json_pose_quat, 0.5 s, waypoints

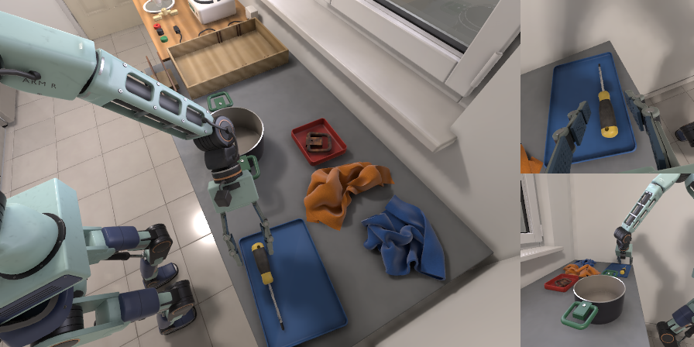R 458 -252 94, -13 -69 -71, -98 19 0, 63. Base. Camera 436 -413 680, 20 49 -85, 87 -49 -7
{"arm": {"position": [0.458, -0.252, 0.094], "rotation": [0.296, 0.590, -0.711, 0.243], "gripper": 0.063}, "base": [0.000, 0.000, 0.000]}

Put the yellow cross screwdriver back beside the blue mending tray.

{"arm": {"position": [0.419, -0.247, 0.160], "rotation": [0.299, 0.590, -0.710, 0.242], "gripper": 0.137}}
